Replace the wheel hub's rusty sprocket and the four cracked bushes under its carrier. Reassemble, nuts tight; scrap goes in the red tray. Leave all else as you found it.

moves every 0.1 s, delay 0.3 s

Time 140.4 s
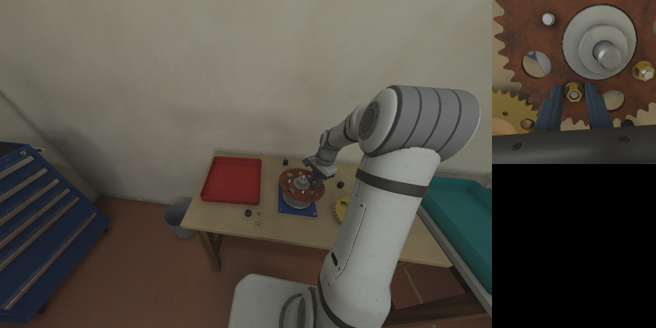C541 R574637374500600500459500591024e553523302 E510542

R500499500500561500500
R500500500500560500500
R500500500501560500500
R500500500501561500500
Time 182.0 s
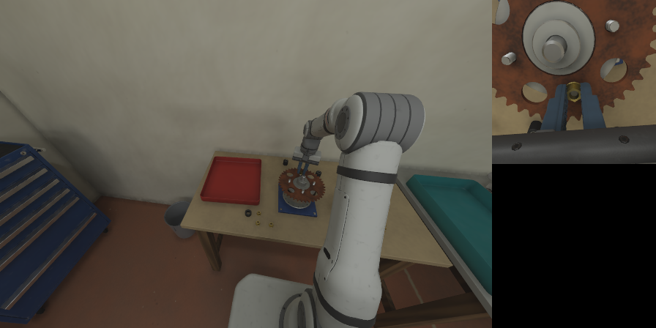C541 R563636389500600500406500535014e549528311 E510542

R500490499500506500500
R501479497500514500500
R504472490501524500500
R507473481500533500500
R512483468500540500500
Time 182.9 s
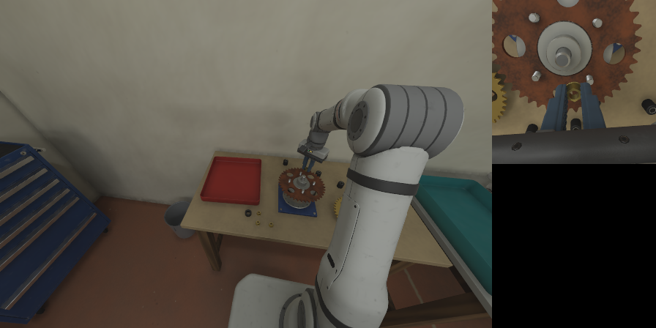C541 R566624381500600500434500575014e549522300 E510542

R516519457500547500500
R516522457500547500500
R516525459500547500500
R515529462499547500500
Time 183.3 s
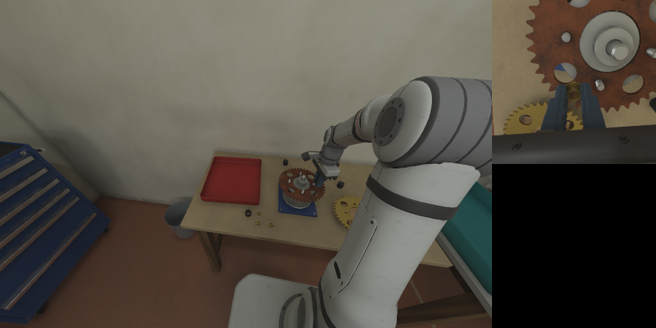C541 R573629363500600500498500600014e550517289 E510542

R513532465499547500500
R511536469500547500500
R510540474500547500500
R508543480500546500500
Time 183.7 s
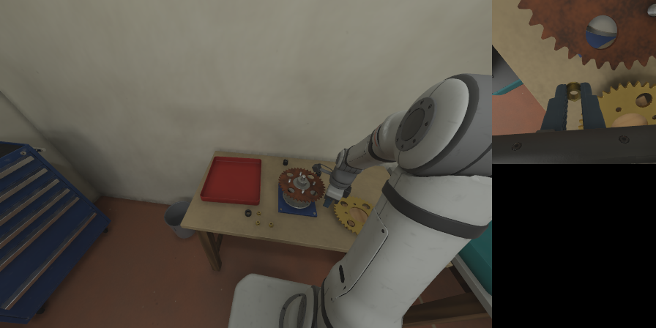C541 R580640345500600500563500578014e552516284 E510542

R505543487500543500500
R502535493500532500500
R501525498500521500500
R500516499500510500500
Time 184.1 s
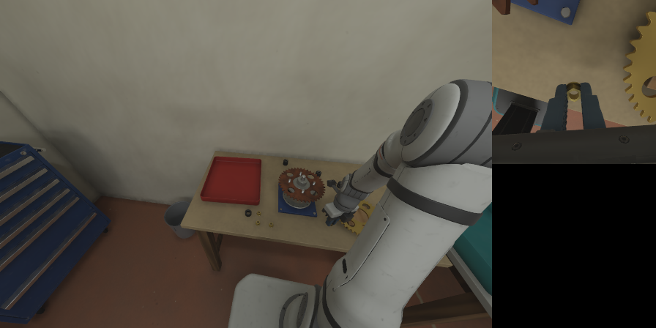C541 R584657334500600500598500520014e559519291 E510542

R500510500500503500500
R500505500
hold
hold
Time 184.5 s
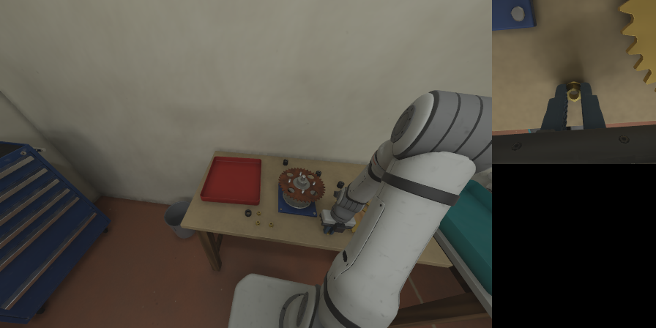C541 R584669332500600500599500485014e565525299 E510542

R500500500
hold
hold
hold
R500500500500500500512
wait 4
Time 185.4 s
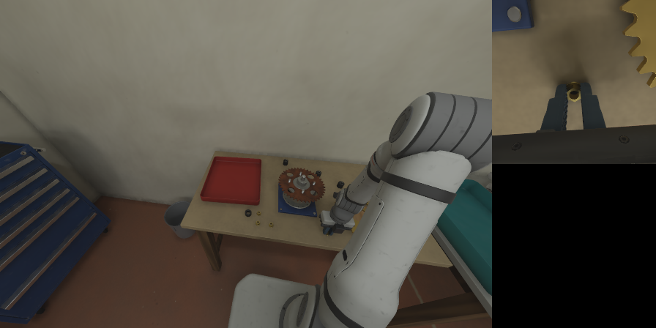C541 R584670332500600500599500485014e566525301 E510542

hold
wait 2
R500491501500500503500
R500483504501500507500
R501481511502500515500
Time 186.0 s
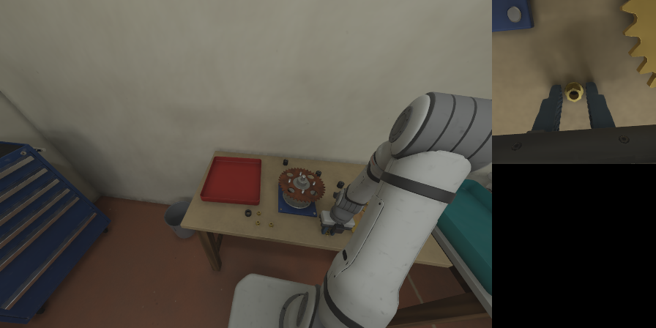C541 R584670332500600500599500485026e566525301 E510542

R502484519503499523500
R504486524503499526500
R504486524504499526500
R503485524504499527500
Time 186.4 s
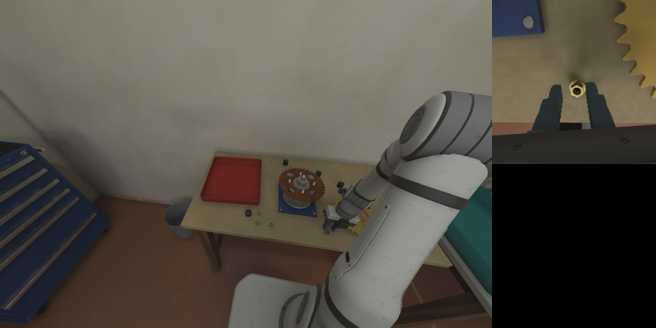C541 R585664334489599501598511485026e567524297 E510542

R504485524504499527500
R505485524503499526500
R504485524503500526500
R504485524503500527500
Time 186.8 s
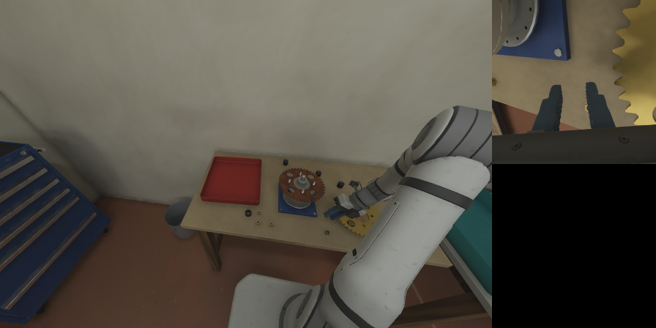C541 R586657346447585506584553488026e579531301 E510542

R505485524503499527500
R505485524503499526500
R505485524503500526500
R504484524503500527500
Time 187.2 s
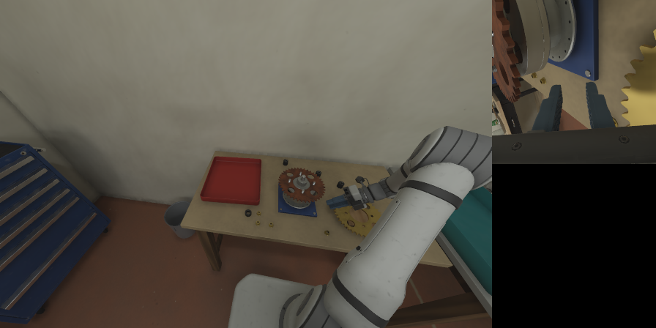C541 R588651355422562509561578492026e592543308 E510542

R504485524503499526500
R501487521502499523500
R497489517502500519500
R497493509501500512500
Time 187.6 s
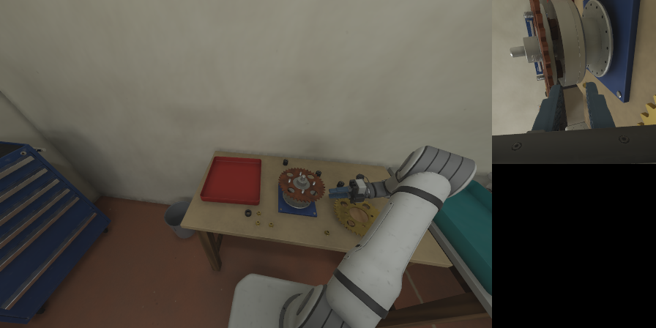C541 R591644365404527511527596497026e602560316 E510542

R498498503
R499500500
hold
hold
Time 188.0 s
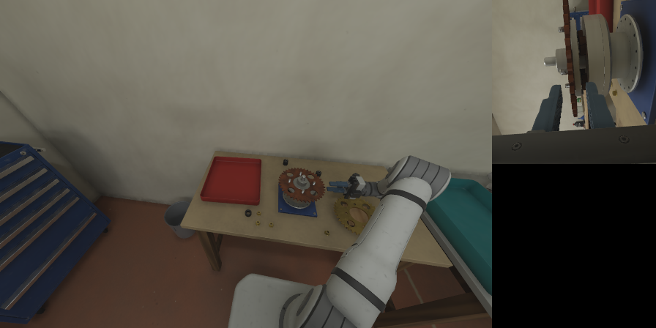C541 R591640373401500510500600500026e605572321 E510542

hold
R491499501500500500491
R481499502
R476498503
R477498502
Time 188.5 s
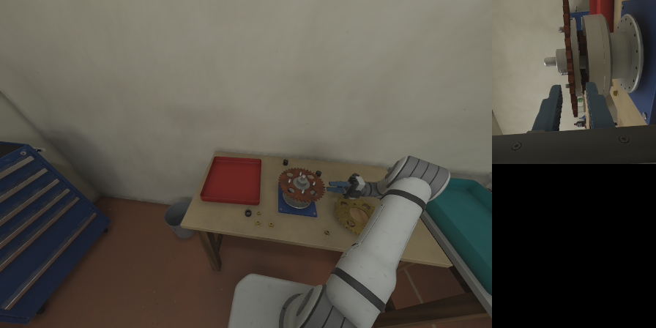C541 R591640373401500510500600500026e605572321 E510542

R482499501
R487499501
R493499501
hold
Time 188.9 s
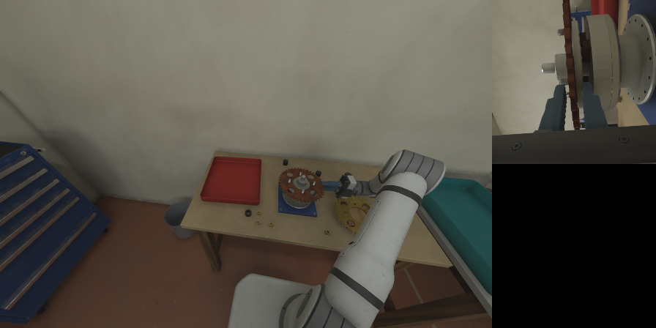C541 R581639374401500510500600500017e600568323 E510542

hold
hold
R500500499500500500483
hold
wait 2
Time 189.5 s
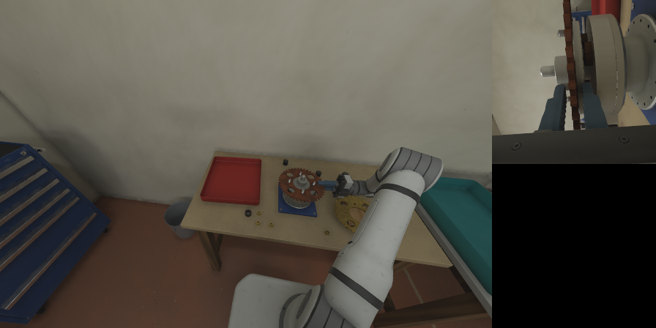C541 R578639374401500510500600500017e598567324 E510542

hold
hold
hold
hold
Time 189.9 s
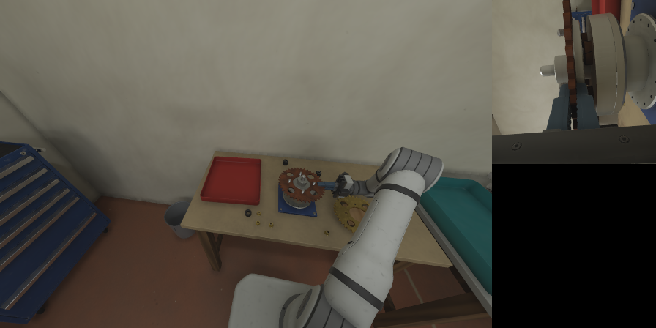C541 R578639374401500510500600500006e599567324 E510542

R500494500
R500487500
R500480500
R500476499
R500473500
R499469500
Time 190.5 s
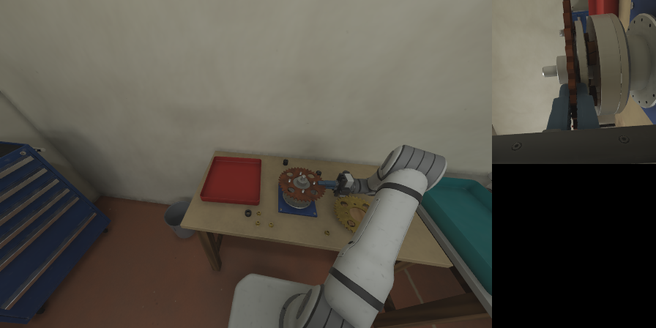C541 R578636374401504510503600499006e598564322 E510542

R496471502
R491478504501500502500
R482485510500500500500
R472487515500500499500
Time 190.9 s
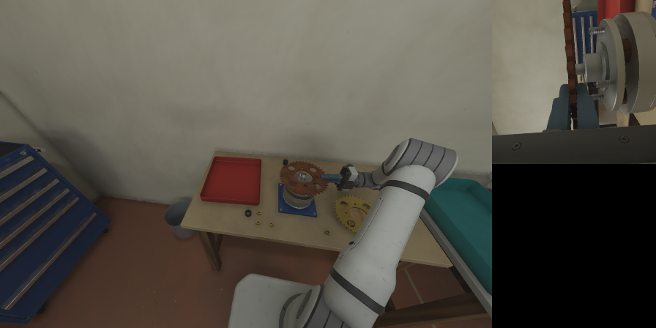C541 R578627374401503510503600499006e595558320 E510542

R464490518500499499500
R460492520500499498500
R458494521500500496500
R457494520500500496500
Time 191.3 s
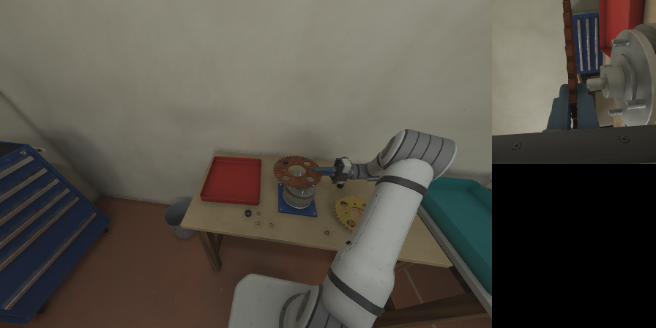C541 R569621379401509511509600499006e589551319 E510542

R457496518500499496500
R457498518500499497500
R456499517500500497500
R456500516500500496500
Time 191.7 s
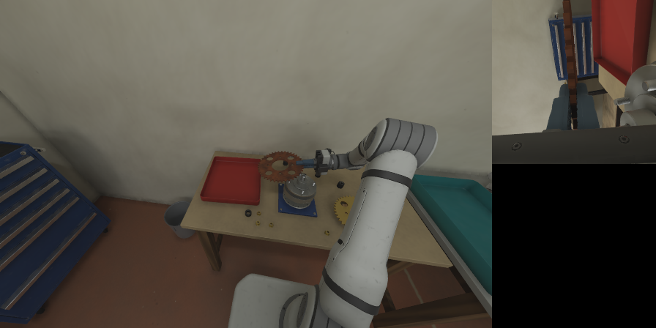C541 R553620387402518510518598498006e577546322 E510542

R456501516500499496500
R455502515500499497500
R455504515500500497500
R456505513500500496500
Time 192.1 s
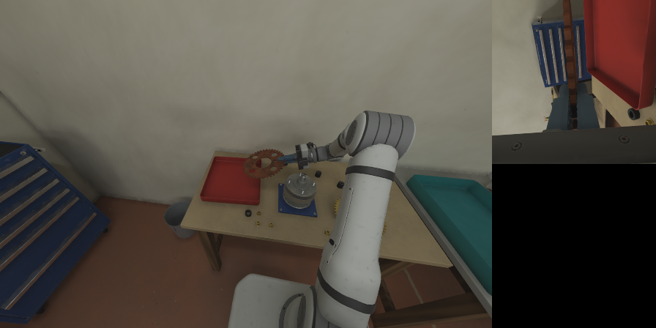C541 R532621396405531510531595497006e565542323 E510542

R456506512500499496500
R456508512500499496500
R456511511499500496500
R457513510499500496500
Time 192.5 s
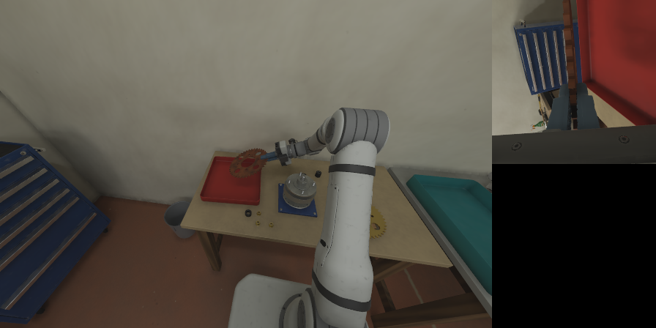C541 R513624402409541510541591496006e554541326 E510542

R460515508500499497500
R466517506500499497500
R477519504500500498500
R487519502500500500500
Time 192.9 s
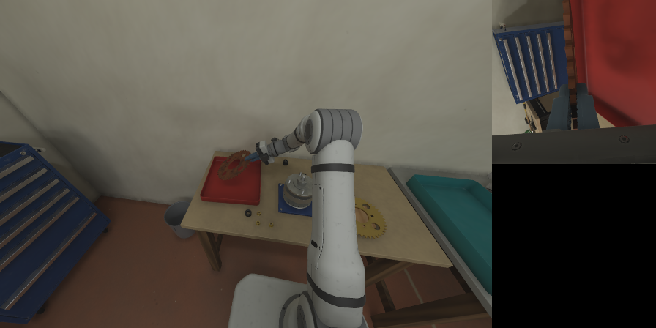C541 R494631407415551509551586494006e543542328 E510542

R495515501
R499511500
R501508499
R501506499
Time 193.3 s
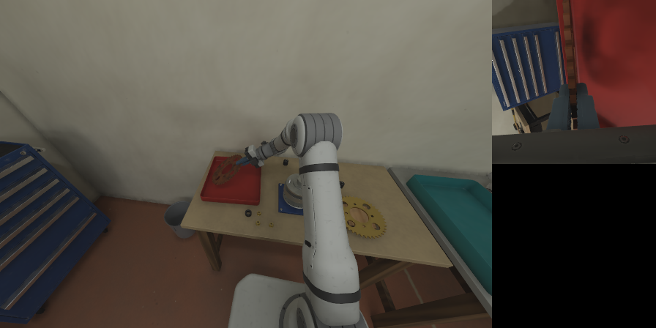C542 R485640409418556508556583494006e537546332 E510542

hold
hold
R500498499
hold
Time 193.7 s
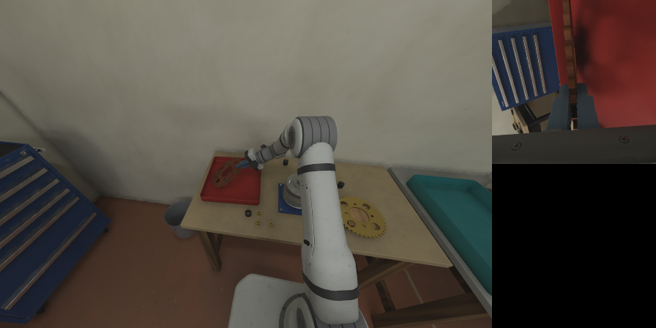C541 R485644409417555508555584494006e536549335 E510542

R501497499500500502500
hold
hold
hold
R500499500500500500540
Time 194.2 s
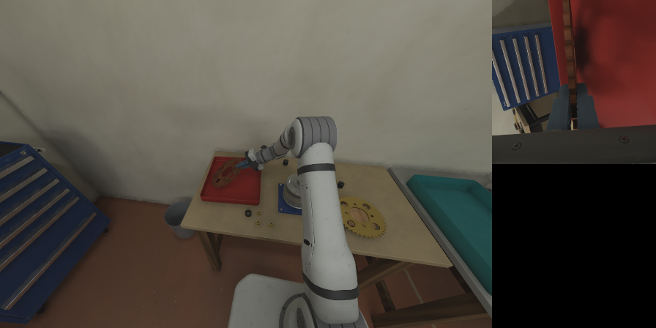C541 R485645409417555508554584494006e537550335 E510542

R500500500500500499540
R500501500500500499540
R500501500500500499540
R499499499500500500530
R499499499
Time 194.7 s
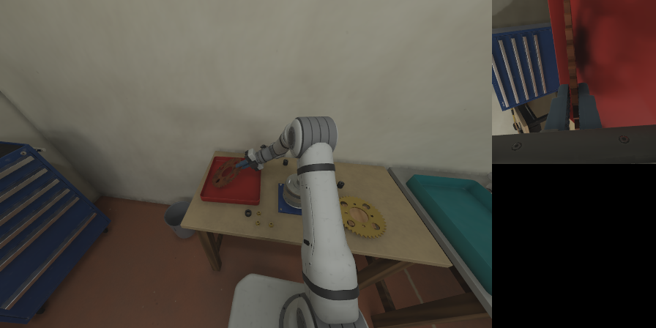C541 R485644409417555508555583494009e536550335 E510542

hold
hold
hold
hold
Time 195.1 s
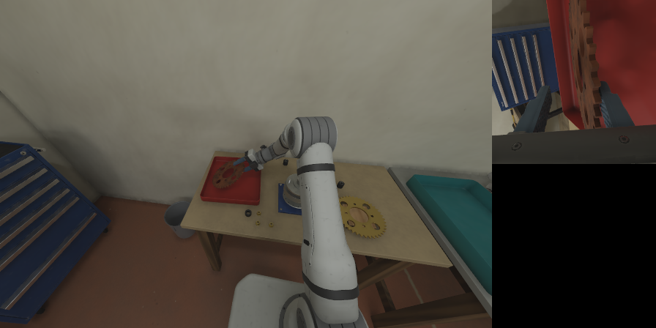C541 R485645409417556508555583494050e536550335 E510542

hold
R500500499500500499500
R501502499500500498500
R503504499500500497500
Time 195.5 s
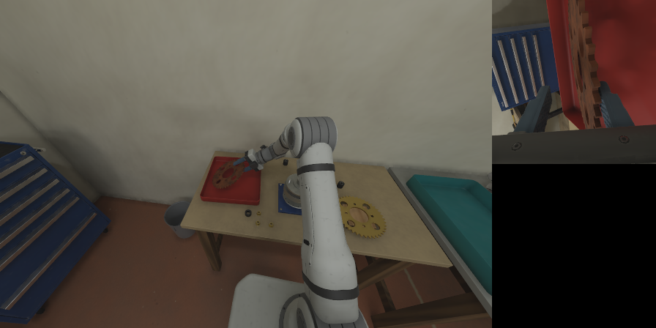C541 R485645409417556508555583494050e536550335 E510542

R505507500500500495500
R508510499500500494500
R509511499499500493500
R510513499499500491500
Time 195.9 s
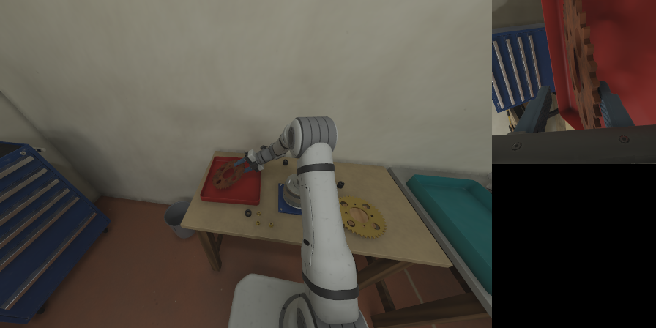C541 R486647409419558508558581494050e536550335 E510542

R510514499499500490500
R509515498499500490500
R508515499499500491500
R507515499499500491500
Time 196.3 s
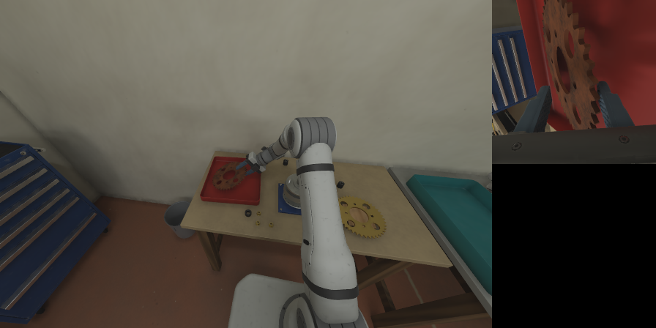C541 R490653408426567507567574493050e536550335 E510542

R506514499499500491500
R505511499500500493500
R503508499500500494500
R502506499500500496500
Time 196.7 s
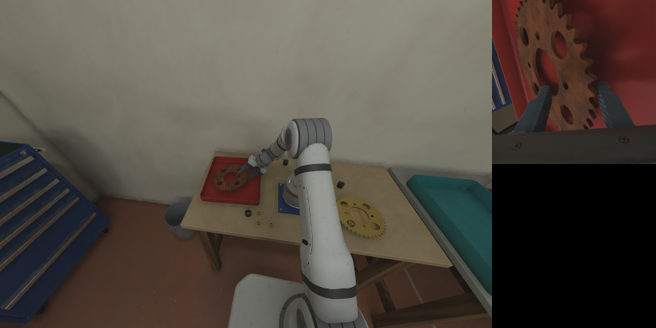C541 R493660408436577506576564492050e535551336 E510542

R501505499499500497500
R503503499
R505500499
R506500499
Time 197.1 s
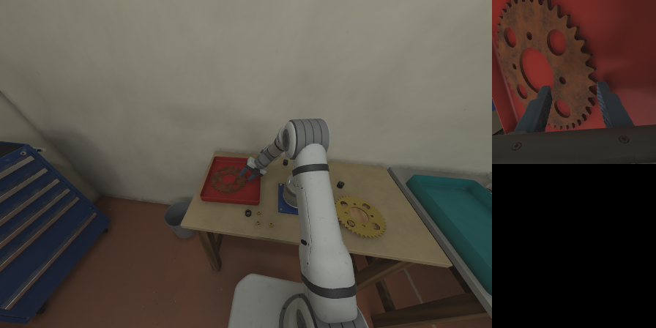C541 R494663408442581506581558492050e534552337 E510542

R506500499
R504500499
hold
hold
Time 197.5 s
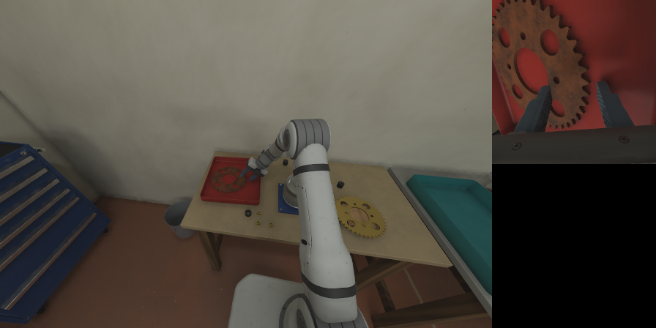C541 R496664408443582505581557492050e534552337 E510542

R506491500500500499510
R513481498
R520471494500501495500
R525465490499501491500
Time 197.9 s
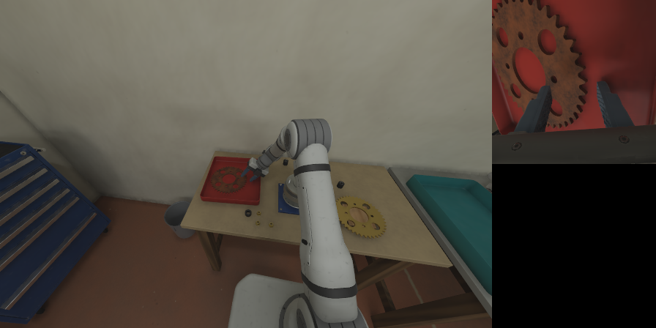C541 R497664407443582505581557492050e535552337 E510542

R530462486499501489500
R534464483498501489500
R537466482498501489500
R538468481498501489500
